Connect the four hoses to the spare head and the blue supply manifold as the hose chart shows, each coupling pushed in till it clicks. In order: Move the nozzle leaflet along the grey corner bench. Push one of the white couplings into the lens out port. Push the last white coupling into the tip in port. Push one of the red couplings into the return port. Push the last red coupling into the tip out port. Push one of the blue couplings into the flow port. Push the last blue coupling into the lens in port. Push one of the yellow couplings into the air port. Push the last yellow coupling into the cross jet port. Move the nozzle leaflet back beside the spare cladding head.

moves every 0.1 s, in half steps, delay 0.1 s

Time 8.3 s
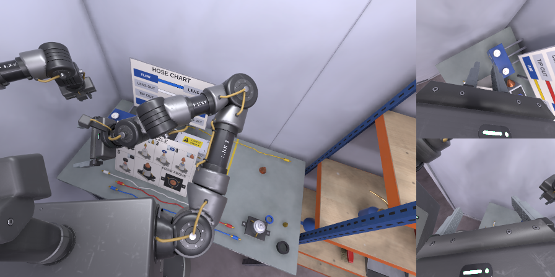C558 R415637324413550502486472595110e530602354 L380672403478591536585500553026e352600342

B499499527
B500499519
R504500500 L504498500 B500499511
hold
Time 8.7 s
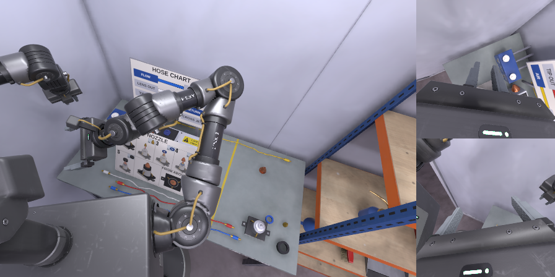C558 R410637321413550495479472594110e521602360 L369672398475591534581500559026e344600334

hold
L502500499
hold
hold
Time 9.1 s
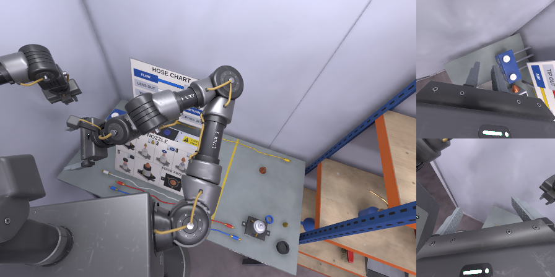C558 R410637322413550495479472594110e521603361 L369672398475591534581500559026e344600333

hold
R511512513495502493500 B500500500
R524526529492506484500
R536542550486508475500
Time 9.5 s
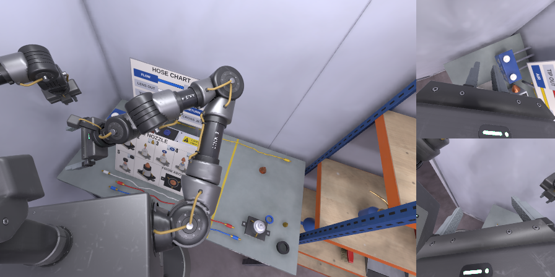C558 R411639323415552495479474594110e521603361 L369672397475591534581500559026e344600333

R541550561485510472495
R544556571483512468500
R544556571483512466483
R544556571480512465500
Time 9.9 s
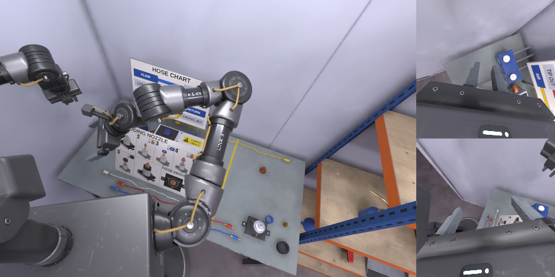C558 R419649336426568494482489598102e528606360 L369672398475591534581500559026e344600333

R544554571481512467483
R547554572481512467500
R550552573481512467486
R551552572479514467500e487494501
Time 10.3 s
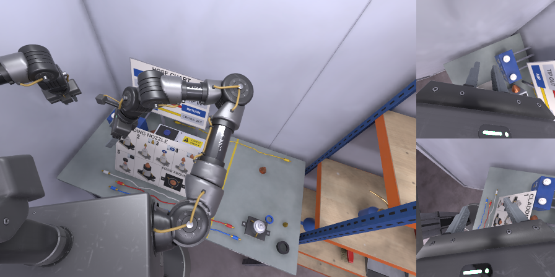C558 R428660350443581489489506599071e530609360 L369672397475591534581500559026e344600333

R551550570479514467492
R554550569479514467500
R556550566478512470500
R558550568476512471500
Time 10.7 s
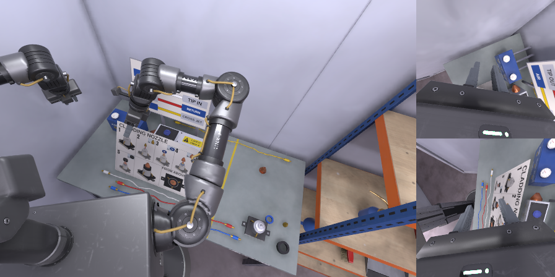C558 R439670364460590480501522597057e528608361 L369672397475591534581500559026e344600333

R560552567474512471500e457484506
R563554564474514471500e450476504
R563554559475514475500e442480505
R559554548476514477500
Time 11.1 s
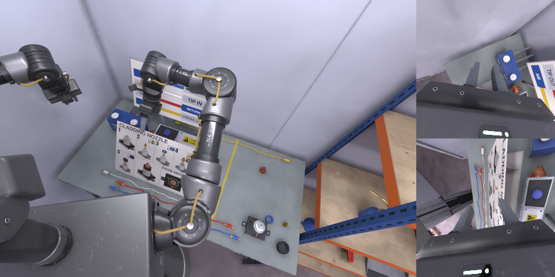C558 R451680377475591466515538591057e520606362 L369672398475591534581500559026e344600333

R552554536478512481500
R534550517482510486500e457518510
R520544501488506490500e469516508
R507526495493504494500
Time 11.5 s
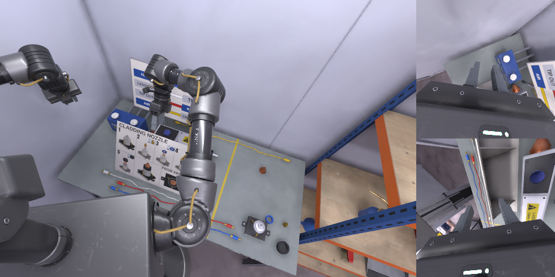C558 R460690383482587454527549583057e510608364 L369672398475591534581500559026e344600333

hold
hold
hold
hold
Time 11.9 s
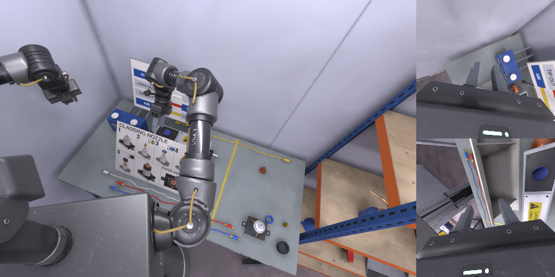C558 R461693382483586453529550582057e508610365 L369672397475591534581500559026e344600333

R496518491500500500494
R495536481500500500488
R492552473
R491554471500500500493
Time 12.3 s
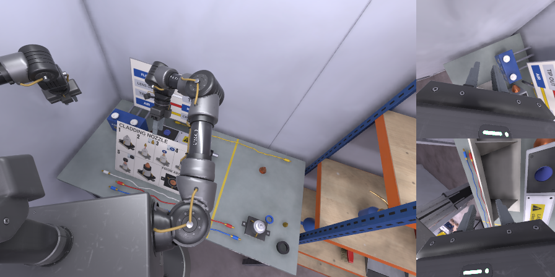C558 R460696381483586453529550582045e509612365 L369672398475591534581500559026e344600333

R491554471
R492548473500500500496
R491540478
R494528483
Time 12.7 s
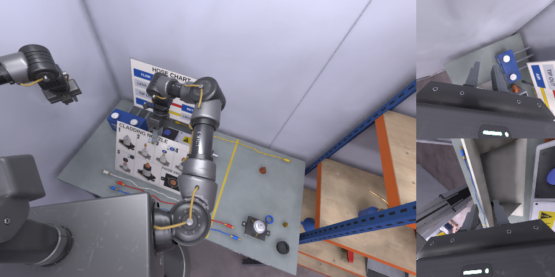C558 R458708375484586452529550581034e512620367 L369672398475591534581500559026e344600333

R497514493
hold
hold
R500498500500500500466
hold
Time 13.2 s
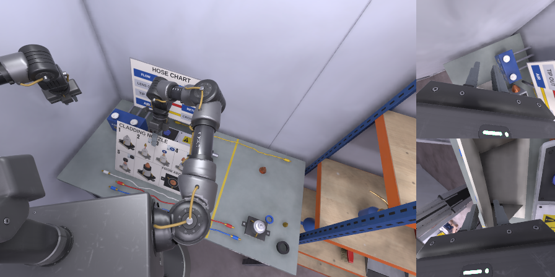C558 R458710373484586453529550582034e513622367 L369672397475591534581500559026e344600333

hold
hold
hold
hold
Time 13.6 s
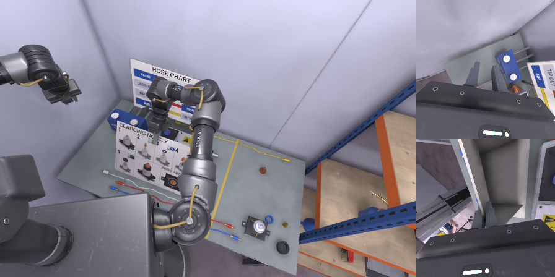C558 R457710373484587453529550582003e512622367 L369672397475591534581500559026e344600333

R500500500500500500500
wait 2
R499486496
R495470491500504500500
R482456475500512500500
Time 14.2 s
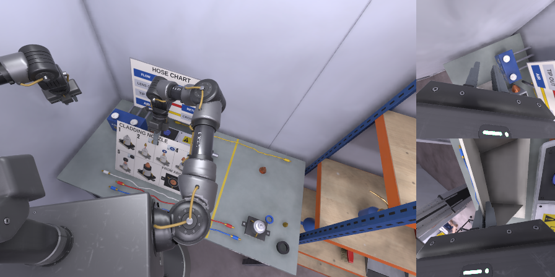C558 R457709373484587453529550582003e513622367 L369672398475591534581500559026e344600333

R468454455500520500500
R453462434499526503500
R444472421497532503500
R441486413496536501500
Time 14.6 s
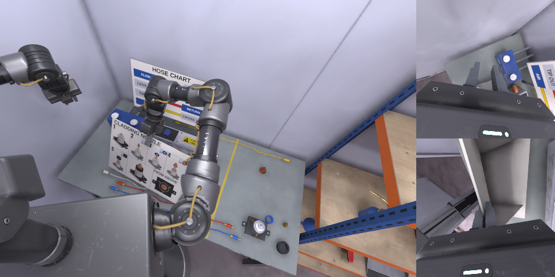C558 R450701363477587457541549577003e519620366 L369672397475591534581500559026e344600333

R439494414496536501500
R437498415496536501500e499526503
R435498420496538501500
R436498439498538501500
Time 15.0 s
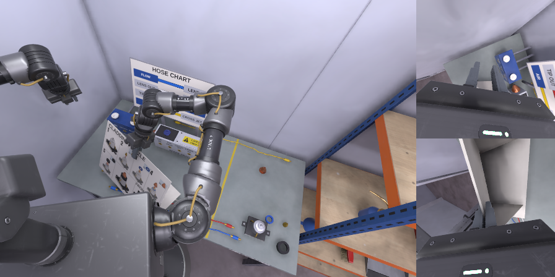C558 R438700347466587464560549563003e523626366 L369672398475591534581500559026e344600333

R432498462498538501500
R421498490498538501500
R409498507498540501500
R399498515498540501500
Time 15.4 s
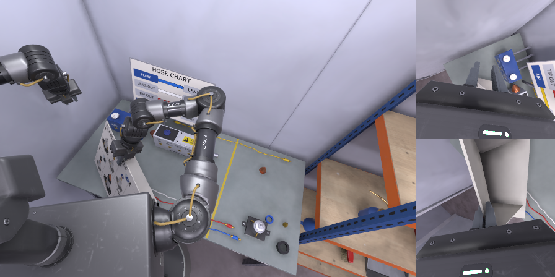C558 R424700341457587475575549544003e515629367 L369672397475591534581500559026e344600333

R394498515498538501500
R394498513498538501500e406498500
R393498511501538502500
R395498511501538502500
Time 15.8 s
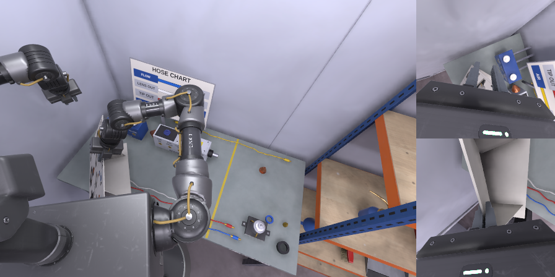C558 R403700344452587487584550522003e497631368 L369672398475591534581500559026e344600333

R395500511500538500500
R395500512500538500500
R395502512501536502500
R397506510501536502500
